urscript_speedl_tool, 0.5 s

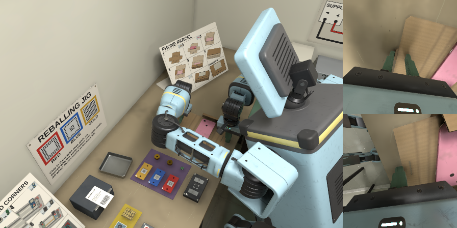R 270 1005 803, 5 100 -3, -88 5 47, 0. L 31 999 930, -10 99 5, 88 12 -47, 29. Base. Camera 1017, 0 72 69, 100 0 0

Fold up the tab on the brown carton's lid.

speedl(in_tool([0.000, -0.001, 0.000, 0.00, 0.00, 0.00]), a=5) # right
rq_move(254) # right
speedl(in_tool([0.000, 0.009, -0.004, -0.03, 0.00, 0.01]), a=5) # left
rq_move(190) # left
set_base([0.000, 0.000, 0.000])
